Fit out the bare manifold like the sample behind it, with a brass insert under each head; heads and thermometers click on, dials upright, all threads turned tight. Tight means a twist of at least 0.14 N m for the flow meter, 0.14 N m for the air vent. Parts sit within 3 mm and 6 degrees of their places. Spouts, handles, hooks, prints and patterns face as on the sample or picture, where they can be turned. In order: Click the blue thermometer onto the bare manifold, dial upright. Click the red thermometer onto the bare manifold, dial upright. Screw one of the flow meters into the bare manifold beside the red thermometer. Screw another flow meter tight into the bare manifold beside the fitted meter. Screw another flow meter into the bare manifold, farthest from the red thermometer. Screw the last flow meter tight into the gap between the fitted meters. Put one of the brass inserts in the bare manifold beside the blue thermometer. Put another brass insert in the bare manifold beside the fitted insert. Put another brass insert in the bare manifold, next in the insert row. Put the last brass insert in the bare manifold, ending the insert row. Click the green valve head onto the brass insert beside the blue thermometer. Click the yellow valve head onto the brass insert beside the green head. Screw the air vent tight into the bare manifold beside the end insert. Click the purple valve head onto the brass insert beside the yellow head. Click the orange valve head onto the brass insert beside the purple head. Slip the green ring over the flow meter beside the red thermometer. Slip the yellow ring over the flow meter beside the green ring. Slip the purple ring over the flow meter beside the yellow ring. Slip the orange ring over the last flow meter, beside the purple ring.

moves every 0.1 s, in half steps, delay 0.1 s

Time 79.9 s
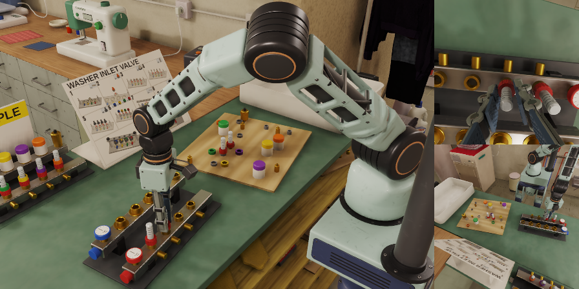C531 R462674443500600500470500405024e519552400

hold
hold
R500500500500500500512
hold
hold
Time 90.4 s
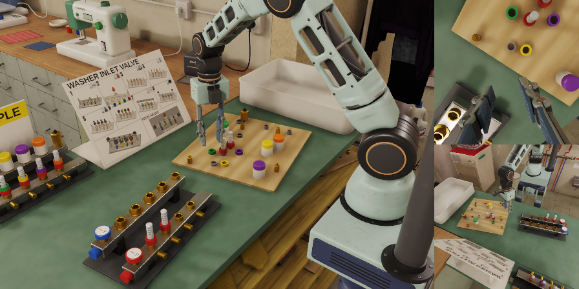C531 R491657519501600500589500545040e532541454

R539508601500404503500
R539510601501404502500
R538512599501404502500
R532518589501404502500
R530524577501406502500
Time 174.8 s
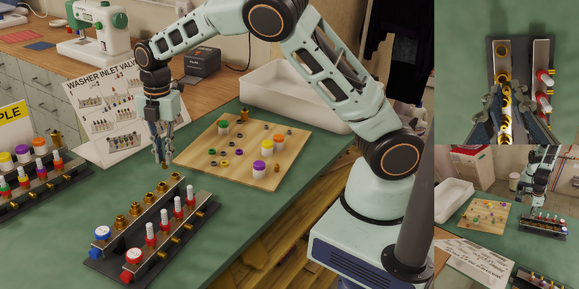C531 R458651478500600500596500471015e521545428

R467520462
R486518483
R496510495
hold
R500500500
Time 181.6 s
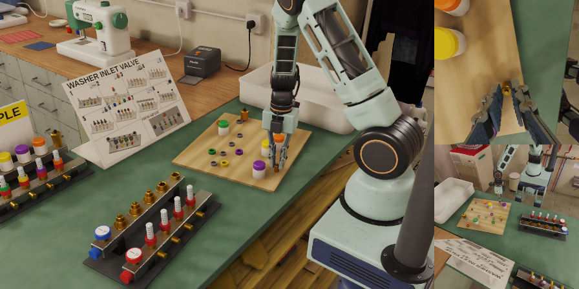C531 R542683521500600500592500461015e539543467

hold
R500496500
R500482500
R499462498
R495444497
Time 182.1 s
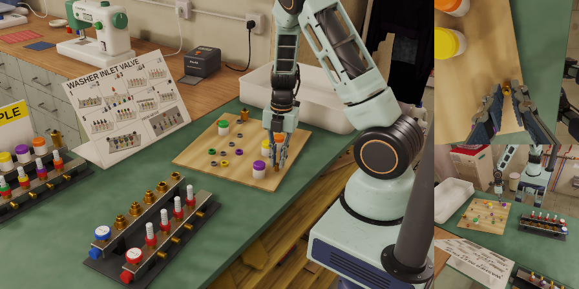C531 R542681521500600500592500461014e540542466

R486436493
R462442483
R435454471
R415464460
R410472457e478494450
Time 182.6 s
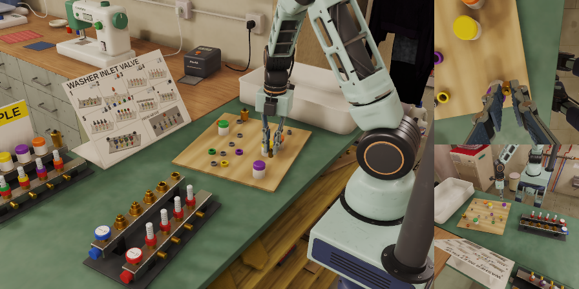C531 R533666517500600500592501461014e542535454

R404474456
R403478455
R403480455
R403480455
R404480453
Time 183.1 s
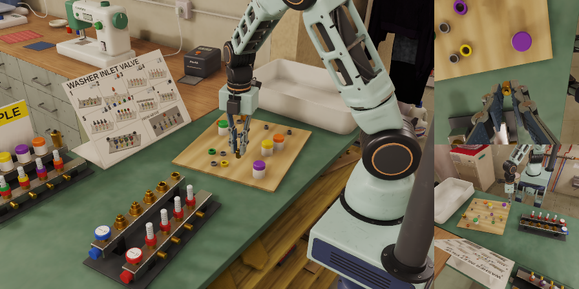C531 R507659505500600500592500461014e536535442

R403480455
R403480455
R403480455
R404480456
R404484456
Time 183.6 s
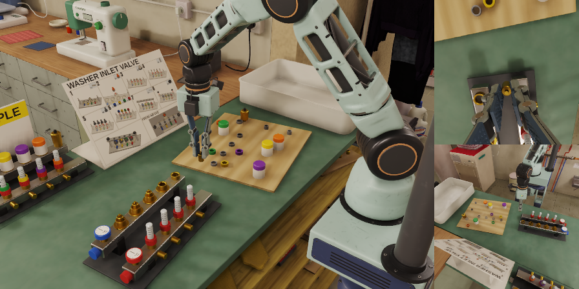C531 R481654492500600500592500461014e529538434

R411492458e462530477
R420502463
R445514473
R470520486
R488514495
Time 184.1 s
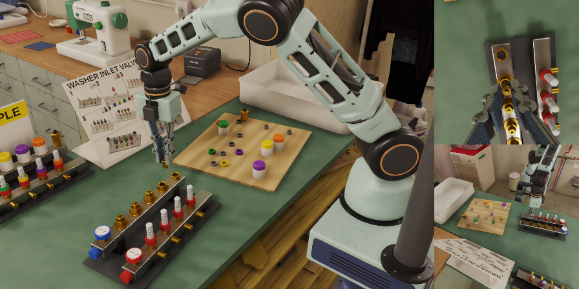C531 R458653481500600500592500461014e518547429

R497504500
hold
hold
R499516496
R499534493
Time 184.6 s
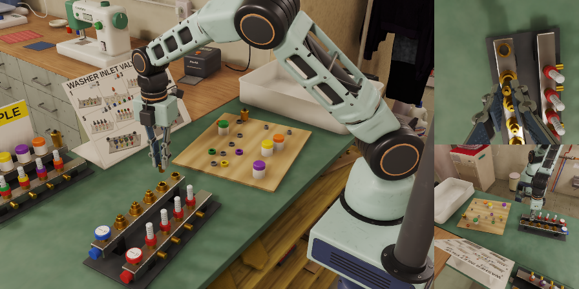C531 R457655481500600500592500461014e518547429

R499540493
R499536496500502500500
R499528498
R500524500
R500518500
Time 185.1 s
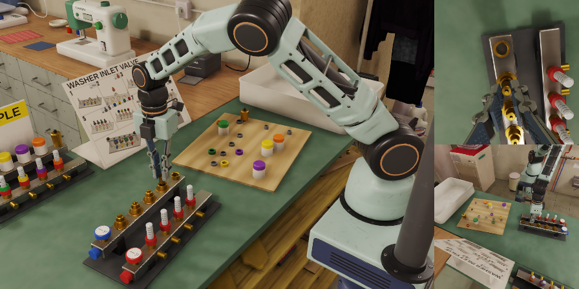C531 R457664479500600500592500460014e515551430

R500518500
R500512500
hold
hold
R498500501500500500540
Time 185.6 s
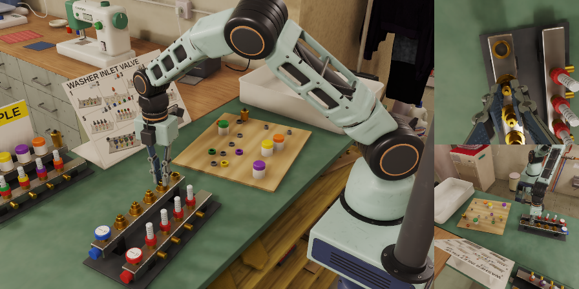C531 R457667479500600500592500460014e514552430

hold
hold
hold
hold
hold
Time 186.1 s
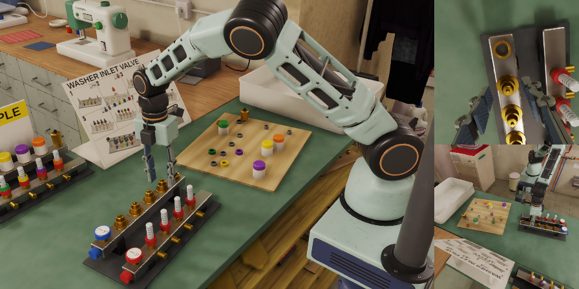C531 R457667479500600500592500460054e514552430

R502496499
R502482499
R501464504
R507454520502498499500
R517454541
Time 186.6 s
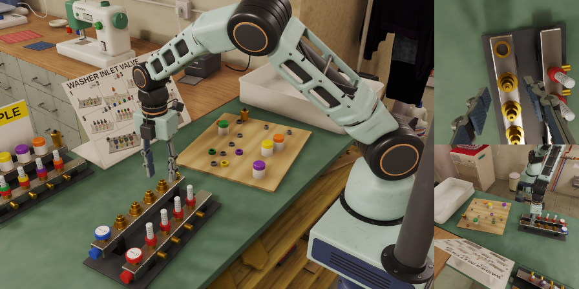C531 R457662480500600500592500461055e515551430

R529472567500496500500
R538488586500496500500
R541500599502496499500
R541506599502496499500
R541510599503496500500
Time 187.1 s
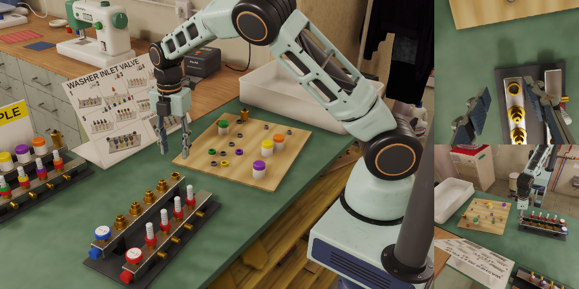C531 R466657501501600501593500464055e518549439

R544510602503496500500e496520554
R544510600503496500500
R541510599503496500500
R541510599503496500500
R544510600502496499500
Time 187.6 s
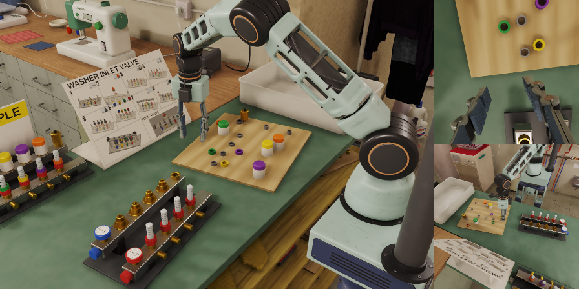C531 R478660529501600503595500468055e518555455

R542508598502496499500
R541508599503496500500
R542510601503496500500
R542512601503496500500
R542512601503496500500
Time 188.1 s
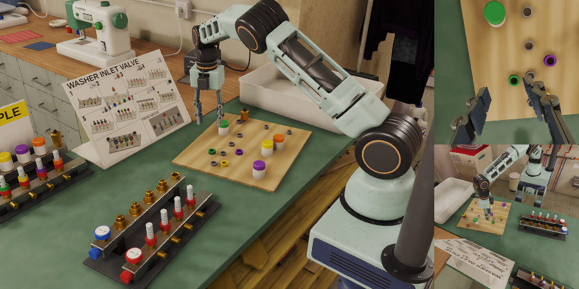C531 R490663559502600504596500472055e522568479

R541516599503496500500
R539522591503496500500
R533528578
R522530553504498502500
R509528529504496502500
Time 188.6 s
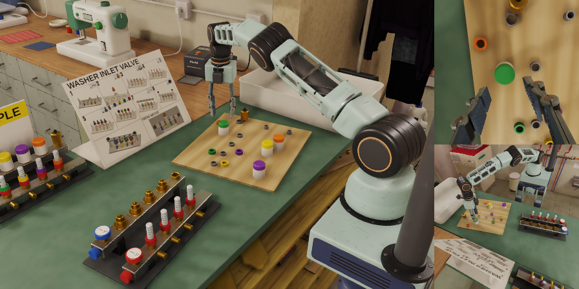C531 R500668580502600505597499474055e529583495

R502516511503498500500
hold
hold
hold
hold
